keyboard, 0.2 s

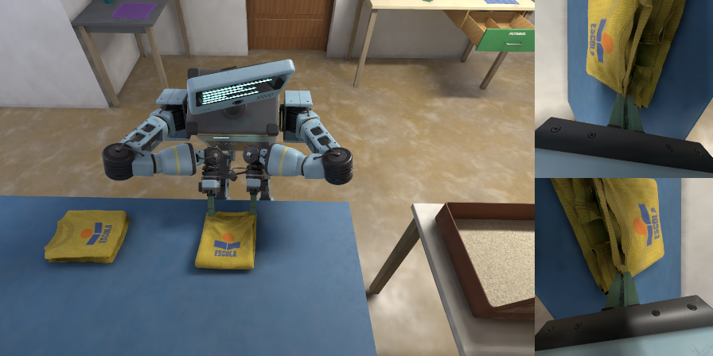R -204 960 656, -1 65 -76, -2 -76 -65, 4. L -50 958 661, -4 65 -76, 2 76 65, 4. Base. Camera 1000, 0 76 65, 100 0 0

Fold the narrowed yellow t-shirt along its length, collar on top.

R> d1 w2 x2 L> d2 f2 w1 x1
